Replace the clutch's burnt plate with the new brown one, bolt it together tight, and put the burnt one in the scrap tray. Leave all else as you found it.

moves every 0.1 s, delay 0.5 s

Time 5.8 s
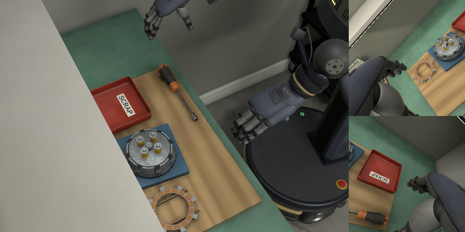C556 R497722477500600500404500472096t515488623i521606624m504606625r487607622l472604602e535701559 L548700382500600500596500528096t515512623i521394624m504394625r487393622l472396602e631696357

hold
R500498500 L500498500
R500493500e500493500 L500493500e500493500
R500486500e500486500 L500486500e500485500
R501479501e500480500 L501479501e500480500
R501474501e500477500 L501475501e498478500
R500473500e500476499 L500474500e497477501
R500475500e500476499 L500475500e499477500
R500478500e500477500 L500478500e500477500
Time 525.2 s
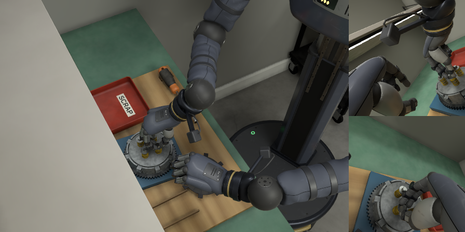C556 R489752400500600500400500504005t514538624i523557624m507560625r490541557l479541552e526728476 L504735371444579526571562467013t515473624i515434625m507457574r490460566l479461560e622706367

R500500500499499500500t500501500i500499500m500499500r500499500
R500499500499489500500t500499500i500501500m500501500
R499498500500476500500t500497500i500503500m500503500
R499498500500460500500t500497500i500504500m500504500
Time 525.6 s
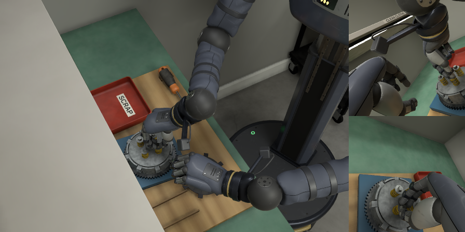C556 R489752400500600500403500523005t514538624i523558625m507560626r490543556l478542551e529727471 L504735371444579526572561467013t515473624i515434625m507457574r490460566l479461560e622706367

R499499500499447500500i500502500m500502500e472495550
R500500501499441500500t500497500r500500502l500499501
R500499501499439500500t501497500r500498503l500499504
R500499501499439500500i500501500r500499505l500499503
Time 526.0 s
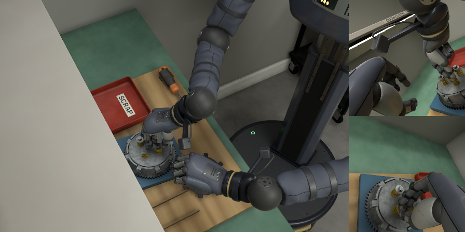C556 R489752400501600500401500516007t514537624i523558625m506561626r490542556l478542551e528727473 L504735371444579526572561467013t515473624i515434625m507457574r490460566l479461560e622706367

R499499500499440499500i500501501m500499500l501499505
R499499499499443499500t500499501r500500503l501499504
R499498499499447499500i500501500r500500502l501499504
R499498500499449499500r500500502
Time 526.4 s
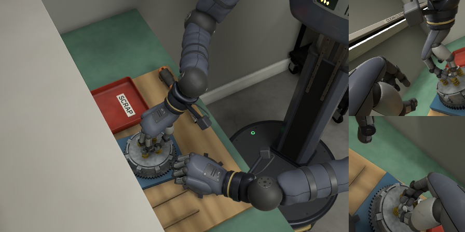C556 R489752400500600501414501449013t514534624i523561625m506564626r490542556l478541551e517725490 L504735371444579526571562467013t515473624i515434625m507457574r490460566l479461560e622706367

R499499500499450499500r500500502l500500502
R499499500499449499500r500500502l500500501
R500499499499444499500r500500502
R500499499499444500500t501506500i500497501m500494500r500500502
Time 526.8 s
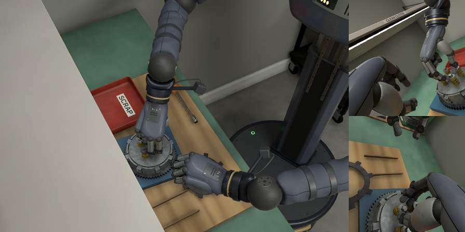C556 R490752400500600502484502401016t515532624i523562625m506563626r490541562l479540557e503714502 L504735371444579526572561467013t515473624i515434625m507457574r490460566l479461560e622706367

R500501499500455500500
R500502500500473500500i500495500m500494499
R501502500500498500500t500504499i500498499m500499499
R501502500500522500500t499508497i500497499m500497498r500500499l500500499
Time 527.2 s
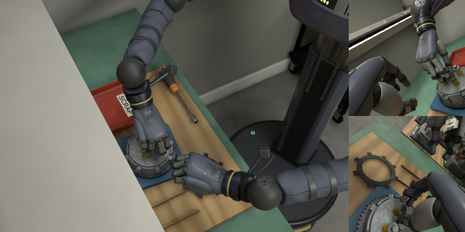C556 R489752401500600501555501417016t514531625i523563625m506563626r490540564l479539559e497706493 L504735371444579526572561467013t515473624i515434625m507457574r490460566l479461560e622706367

R500502501501543501500t500513495i500497498m500496497r500500497l500500497
R500502501501555500500t501516494i499495498m500494497l501500497e501513552
R502502501500556500500t502515495r500500497e506514548
R502501500499554500500m499492497r500500497l501501498
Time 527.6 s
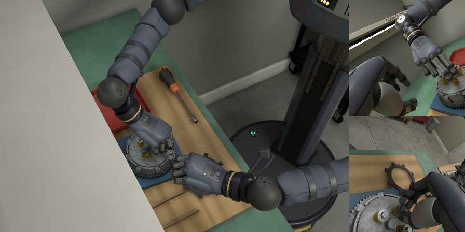C556 R489752400500600500594500465009t516535625i523560626m506558626r490540566l479539559e496701476 L504735370444579526572561467013t515473624i515434625m507457574r490460566l479461560e622706367

R502501500499552500500l500500498e513516528
R502501500499551500500r500500497l500500498
R502501499500553500500r500500497l500500498
R502501499500556500500
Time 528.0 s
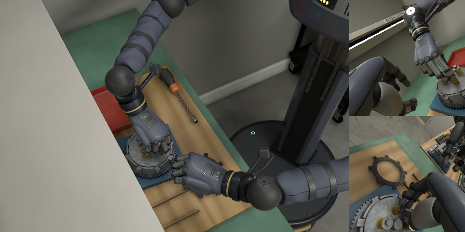C556 R489753400500600501564501424006t514537624i523557624m507559625r490540564l479539557e496705490 L503735371444579526572561467013t515473624i515434625m507457574r490460566l479461560e622706367

R502501499499559500500r500501497l500501498
R502501499499561501500
R501501499500562501500
R500501499500562500500t505513496r499501499l500501499
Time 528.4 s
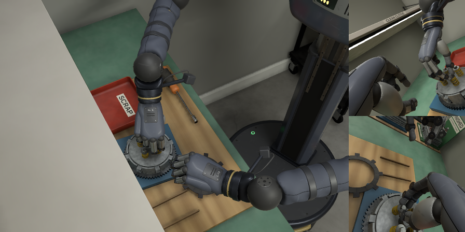C556 R489752400500600501495501400005t513537624i523557624m506558625r490540561l479539555e501711502 L504735371444579526572561467013t515473624i515434625m507457574r490460566l479461560e622706367

R501501499500557500500t504508498i500498499m500495498
R501501499500546501500t501501500i500499500m500499500r500500501l500500501
R501500499500527501500t501498500i500501500m500502500r501499501l500499501
R501499499500500500500t502496500i500503500m500503500
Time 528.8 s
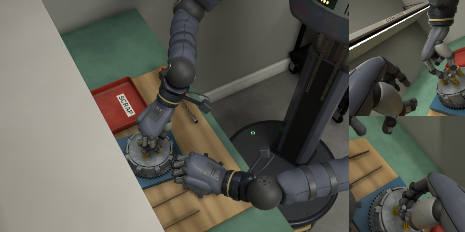C556 R489752400500600500423500436005t512538624i523557624m506559626r491541557l479540552e513722495 L504735371444579526572561467013t515473624i515434625m507457574r490460566l479461560e622706367

R500498500500476500500t502495500i500504500m500504500e486500523
R499498501499456500500
R499499501499445500500t500497500i500501500
R500500501499440500500t501498501i500501501r499499502l501499503
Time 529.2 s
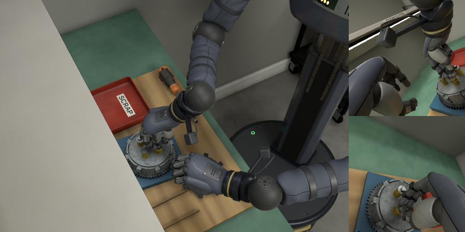C556 R489752400500600500400500510004t510539623i523557624m506559626r490542557l478541552e526727475 L504735371444579526572561467013t515473624i515434625m507457574r490460566l479461560e622706367

R500499500499439500500t502498501r499501504l501499504e463476546
R500498500499440500500t503499501i500501501m500499500r499500505l500499503
R499498500499443500500t502499500i500501500m500499499r500499503l500500502
R499499500499446499500r500499503l500500502
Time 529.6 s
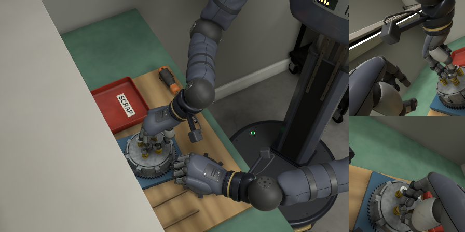C556 R489752400501600501401501483013t512534623i523561624m506563626r491541558l478540552e522727482 L504735371444579526572562467013t515473624i515434625m507457574r490460566l479461560e622706367

R498498500499448499500
R498498499498449499500r500500502l500500502
R499499499499450499500r500500502
R500499499499448499500l501500502
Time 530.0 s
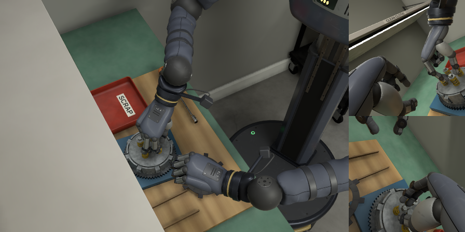C556 R490752400500600502450501413016t514531624i523562625m506563626r490541561l479539556e507718500 L504735371444579526571561467013t515473624i515434625m507457574r490460566l479461560e622706367

R500499499499443499500r500501501
R500500499499446500500t500505500i500496500m500496500
R501501499500457500500
R501502500500478500500i500495500m500496500
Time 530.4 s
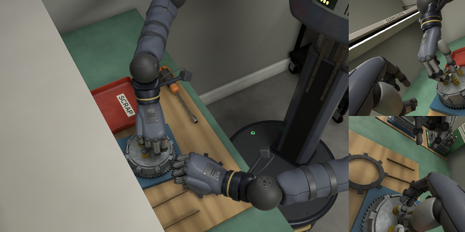C556 R489752401499600501525501403017t515531624i524562625m506563625r490540564l478539558e497707500 L504735371444579526572561467013t515473624i515434625m507457574r490460566l479461560e622706367

R501501500500503500500t500501500i500499500m500501500
R500501501500527500500t500505498i500499499m500499499r500500499l500500499
R500501501501547500500t501511496i499497498m500497498r500500497l500500497
R500501501500556500500t502515495i499495498m500494498
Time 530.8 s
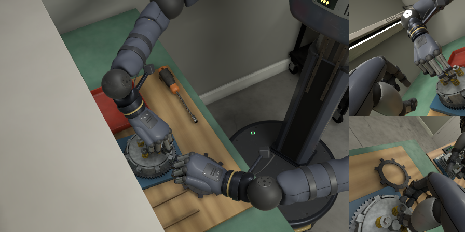C556 R489752400500600500586500449015t515532624i524562625m506562625r490540566l479539560e495702482 L504735371444579526572561467013t515473624i515434625m507457574r490460566l479461560e622706367

R501501500500555500500r500500497l501500497
R502501500499553500500t503511497r500500497l501501498e509512536
R501501499499551500500t505510497r500500497l501501498
R501501499500550501500m499494497r500500497l500500498
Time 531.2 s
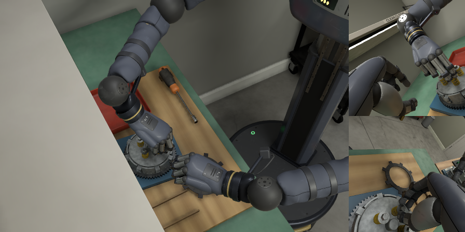C556 R489753400500600500587500451010t515533625i524558625m506559625r490540566l479539560e495702481 L504735371444579526571561467013t515473624i515434625m507457574r490460566l479461560e622706367

R502501500500552501500t508510497r500500497l500500498e521524503
R502501500499555501500
R501501499499559500500t509510497r500501497l500501498
R501501499500561500500t509510497i499496499m500493497
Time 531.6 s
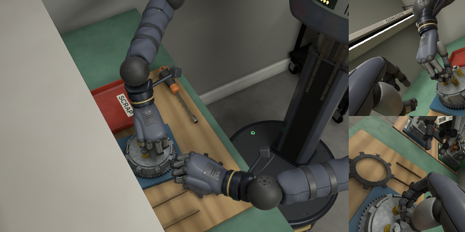C556 R489753400500600501527501404005t511538623i523556624m506559625r490540562l479540556e497707499 L504735371444579526571561467013t515473624i515434625m507457574r490460566l479461560e622706367

R500501499500562501500
R501501499500562501500t511509498m500493497r499501499l500501499
R501501499501557501500e529507448
R501501499501544501500t508508498m500495498r499501499
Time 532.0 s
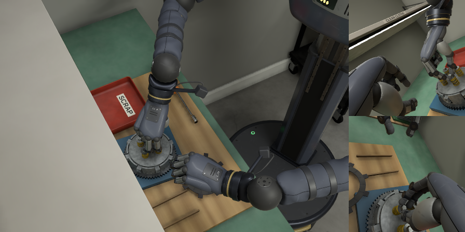C556 R489753400500600500455501411004t510538623i524556624m506559625r490540559l479540553e505716501 L504735371444579526572561467013t515473624i515434625m507457574r490460566l479461560e622706367

R501501499501529501500
R501501499500514500500
hold
hold
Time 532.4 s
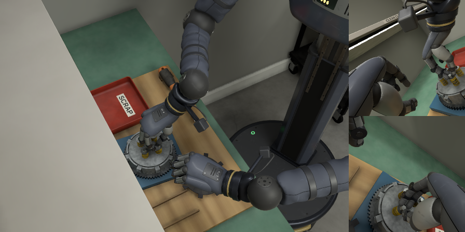C556 R489753400501600499402501478001t508540622i524555624m506558625r490541557l479541552e520726484 L504735371444579526572561467013t515473624i515434625m507457574r490460566l479461560e622706367

R500500500500500500500
hold
hold
hold
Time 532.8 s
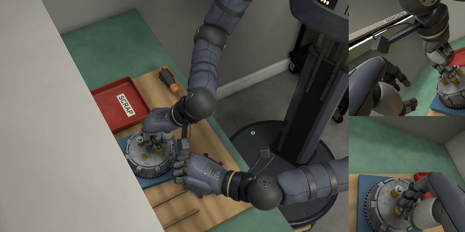C556 R489753400500600500403500522000t507542621i524556624m506558625r490542556l478542551e526726472 L504735371444579526572561467013t515473624i515434625m507457574r490460566l479461560e622706367

R500500500500500500500
hold
hold
hold
